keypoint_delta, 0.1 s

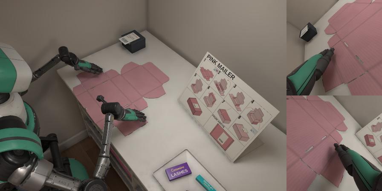R -109 1016 706, -11 99 -12, 71 17 68, 30, tips 56 104 75, 27 143 97, 4 154 101, -18 145 97, -39 121 88. L -356 1017 1045, -13 99 -8, -79 -15 -59, 30, tips 55 -104 74, 27 -144 97, 4 -155 101, -18 -145 97, -39 -121 88. Base. Camera 1820, -2 75 66, 100 2 0

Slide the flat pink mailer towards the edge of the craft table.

R501505501506499506484496486t500500500i500500500m501491509r500500500l500502497 L501505501508500505484497487t500500500i500500500m500508508r500500500l500498497 B499500500
